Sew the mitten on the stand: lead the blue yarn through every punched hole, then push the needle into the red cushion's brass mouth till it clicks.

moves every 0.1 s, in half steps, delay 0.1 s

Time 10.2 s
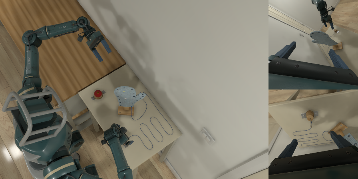C565 R497908365532591527436500576110e500848279 L468840454558532425457590505110e365840478

L495508518494494498500
hold
hold
hold
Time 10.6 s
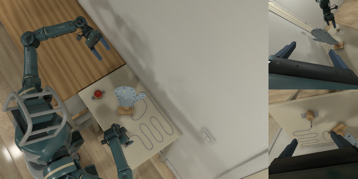C565 R497908365532591527436500576110e500848279 L468841457560530426458591502110e363841478

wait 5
Le499512502
L498500499e502520504
Le504526505
Le502526504
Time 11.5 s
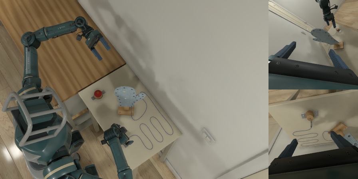C565 R497908365532591527436500576110e500848279 L468841456560530426458591502110e364844478

Le507526504
Le505526503
Le509524504
L501500498502500501500e508524503
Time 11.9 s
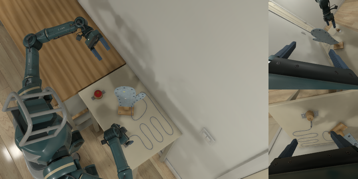C565 R497908365532591527436500576110e500848279 L468841457560529426458591502110e365850479

Le508526503
Le508528503
Re500498500 Le511528502
Re500498500 Le515534503
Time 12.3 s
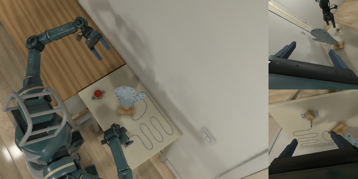C565 R497908365532591527436500576110e500848279 L468841456561530426457590502110e367855480

Le514532500
L501498498501500498500e516532498
Le520536499
Le523534498
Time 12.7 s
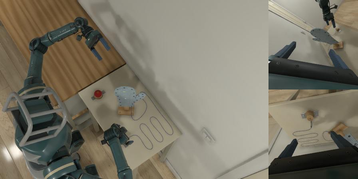C565 R497907365532591527436500576110e500847279 L468841456561530427458591502110e371862480

Le521534497
Le527536496
Le530538494
Le532538492
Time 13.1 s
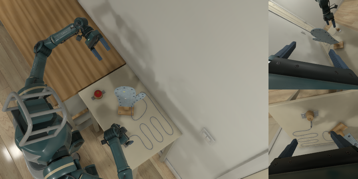C565 R497908365532591527436500576110e500848279 L468841457561530427458591502110e374867479

hold
hold
hold
R497510498498500499460
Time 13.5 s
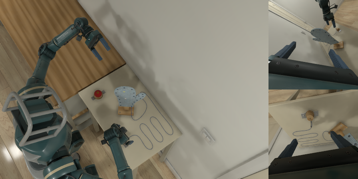C565 R497908365532591527436500576110e500848279 L468841457561530427458591502110e378872478

R493520496498500499460
R493528493500500500460
R491534492500500500460
R493538493500500500460
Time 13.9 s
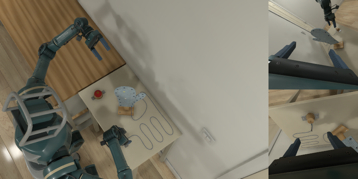C565 R496912364532591527436500577085e500849279 L468841457561530427458591502110e378872478

R493538496500500500460
R498534496500500500460
R497530498500500500460
R500524500501500498463
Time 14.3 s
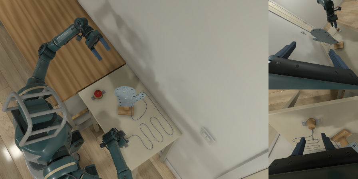C565 R495920363532591527436500577044e501854279 L468841457561530427458591502110e378872478

R500518500
R500508500500500500500
R500502500
R500500500500500500482
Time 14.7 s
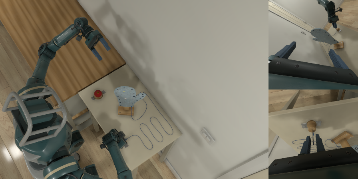C565 R495923363533591527436500577016e501856280 L468841457561530427458591502110e378872478

hold
hold
hold
hold
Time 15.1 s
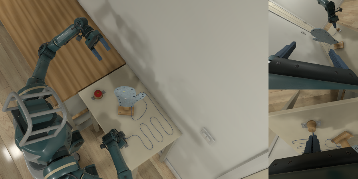C565 R495923363533591527436500577002e501856280 L468841457561530427458591502110e378872478

hold
R500492500 L505508496500502500460
R500484500 L512516493500502500460
R500472500 L520526492500500500460
R500466500 L525532488500500500460
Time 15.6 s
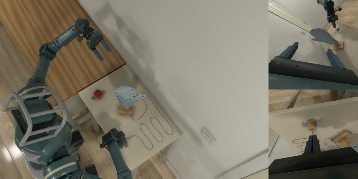C565 R495920363533591527436500577002e501854279 L470844456561530426458591502087e379873478

R500456500 L533542483500500500460
R500454500499502502500e498470496 L536550481500500500460
R500466500500508507500e497476501 L539554480500500500460
R498482499502516516500 L539554480502500501460
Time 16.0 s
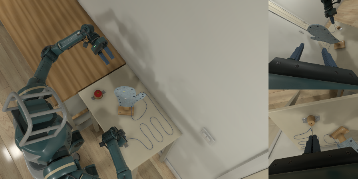C565 R494911363532591526437499578002e500849278 L477854452560529426458591502051e382878476

R498490499502522523500 L539552480502500501464
R497490501502526525500 L538552479
R498488503501526527500 L538554479
R499488504501526527500 L538554479
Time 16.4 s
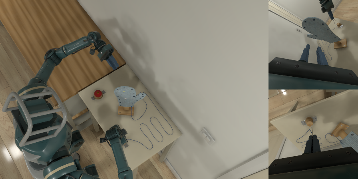C565 R494909363521595524451489586002e500849278 L484864448560530426458590503019e386882475

R501490506501528527500 L537554476
R503492507501528527500 L537554476
R505494508503528528500 L536552478
R503496509503526528500 L535552475
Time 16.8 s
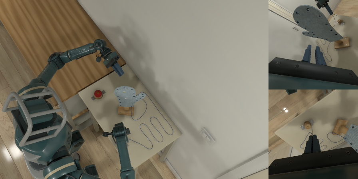C565 R495907365504597522475480595002e500850278 L493876442560530426458591503015e391888471

R505498510501528527500 L535554475
R505500510501528527500 L535554475
R504500512501526527500 L534554474
R504500512503526528500 L533552471
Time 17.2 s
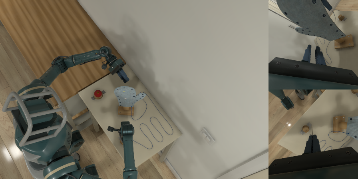C565 R496906367489596524499476597002e500852279 L500888437560530426458591502015e396893467

R504502512504528527500e501506503 L531554470
R506502513502528525500 L529554471
R504502512501528527500 L526554467
R504502512503526528500 L525552466
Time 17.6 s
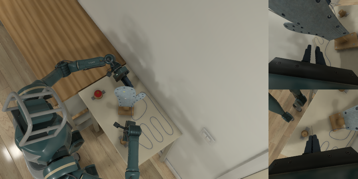C565 R497907370475592529523476594002e501854280 L506899430560530426458591502015e400898462

R506502513503526528500 L521546468
R506502513501528527500 L515542469
R503504514501528527500 L509534472
R504504512501528527500 L505526477
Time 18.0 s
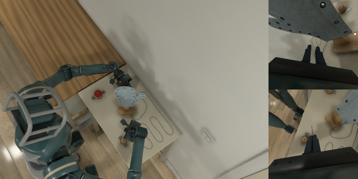C565 R498907372465587535543481588002e501856280 L510907424560530426458591503015e402901459

R506504513503528528500 L503520481
R505502515503528528500 L503514485
R505502515502528525500 L500506493
R505504515502526525500
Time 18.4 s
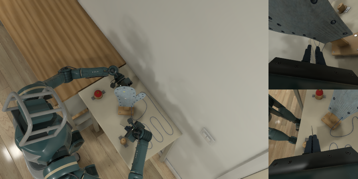C565 R499908375456577546565492576002e500861279 L510911421560530426458591502015e403903457

R506504513501526527500
R507504514503528528500
R507502514503528528500
R505504515501528527500 L500500500
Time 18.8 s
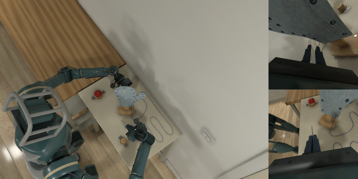C565 R500908378452568555577503563002e500864278 L510911421560530426458591502015e402903457

R506504516501528527500
R506504516501528527500e498510496
R507502514503526528500
R507502514503528528500
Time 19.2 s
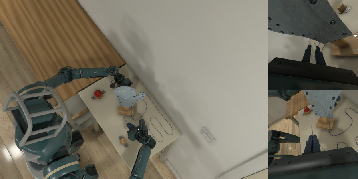C565 R501909381451557566586520547002e499867277 L510911421560530426458591502015e402903457

R507504514502528525500
R506504516502528525500
R506502516503526528500
R505504515503526528500
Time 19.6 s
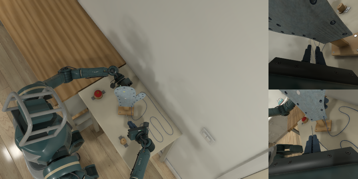C565 R503910384455547576588536530002e498870276 L510911421560530426458591502015e402903457

R506504516501528527500
R506504516501528527500
R506504516501528527500
R507504514501528527500
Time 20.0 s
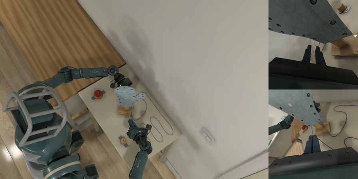C565 R504911388464536586582556511002e496875274 L510911421560530426458591502015e402903457

R506504513502526525500
R504502512502522523500
R503502509502518518500
R503502507501512513500
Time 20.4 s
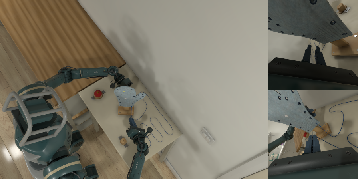C565 R506911390472530591574568500002e495877272 L510911421560530426458591502015e402903457

hold
R501500503499502502500
hold
hold
